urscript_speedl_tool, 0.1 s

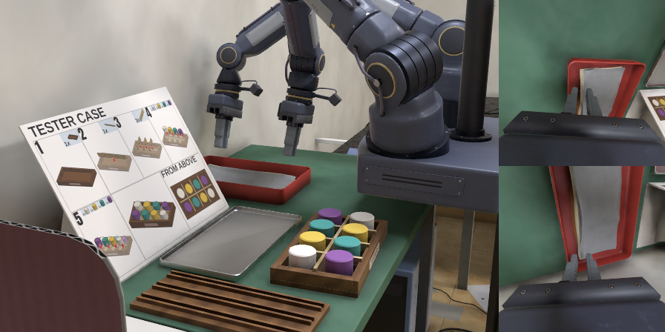R -81 389 1525, -14 95 -27, -42 -31 -85, 16. L 92 390 1441, -20 97 -14, -43 -21 -88, 16. Base. Camera 472, -1 28 96, 100 2 0

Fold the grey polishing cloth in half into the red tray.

speedl(in_tool([0.001, 0.000, -0.059, 0.00, 0.00, 0.00]), a=5) # right
rq_move(218) # right
speedl(in_tool([-0.009, -0.010, -0.061, 0.00, 0.00, 0.00]), a=5) # left
rq_move(218) # left
set_base([0.000, 0.000, 0.00])
